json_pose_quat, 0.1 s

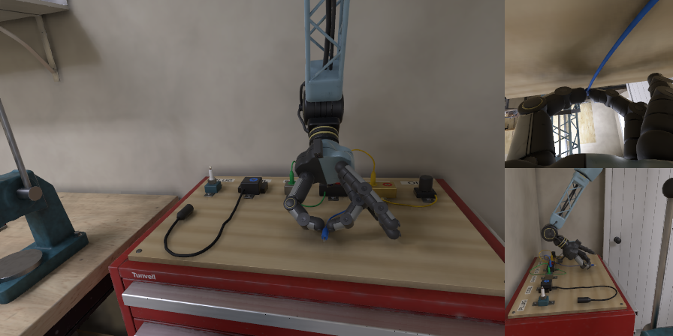R 331 -494 27, -69 25 -67, -47 -87 16, 3, tips 0 -16 158, 30 107 170, 0 10 161, -30 106 172. Camera -116 -314 315, 94 -12 -33, -16 -98 -9
{"arm": {"position": [0.331, -0.494, 0.027], "rotation": [0.027, -0.879, 0.255, 0.403], "gripper": 0.003, "thumb": [0.000, -0.016, 0.158], "index": [0.030, 0.107, 0.170], "middle": [0.000, 0.010, 0.161], "ring": [-0.030, 0.106, 0.172]}}

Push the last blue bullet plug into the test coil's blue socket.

{"arm": {"position": [0.330, -0.494, 0.033], "rotation": [0.028, -0.878, 0.255, 0.404], "gripper": 0.000, "thumb": [0.000, -0.008, 0.154], "index": [0.030, 0.099, 0.175], "middle": [0.000, -0.004, 0.152], "ring": [-0.030, 0.103, 0.174]}}
